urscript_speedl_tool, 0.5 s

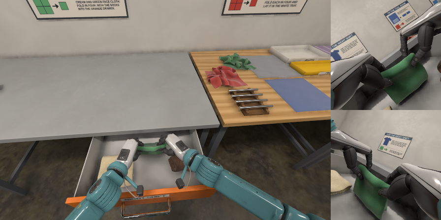R -20 529 306, -57 74 35, -33 -60 73, 4, tips 17 34 125, 21 52 126, 6 52 127. L -105 528 299, 21 79 57, -7 60 -80, 3, tips 16 -33 125, 21 -53 126, 5 -50 127. Base. Head -6 46. Camera 1305, 0 72 70, 100 0 0

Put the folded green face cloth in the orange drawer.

speedl(in_tool([0.006, -0.015, -0.001, 0.05, 0.00, 0.02]), a=5) # right
rq_move(255) # right
set_thumb([0.000, 0.000, 0.000]) # right
set_index([0.000, 0.000, 0.000]) # right
set_middle([0.000, 0.000, 0.000]) # right
speedl(in_tool([0.004, 0.016, -0.002, -0.06, 0.00, -0.01]), a=5) # left
rq_move(255) # left
set_thumb([0.000, 0.000, 0.000]) # left
set_index([0.000, 0.000, 0.000]) # left
set_middle([0.000, 0.000, 0.000]) # left
set_base([0.000, 0.000, 0.000])
set_head([0.00, 0.00])
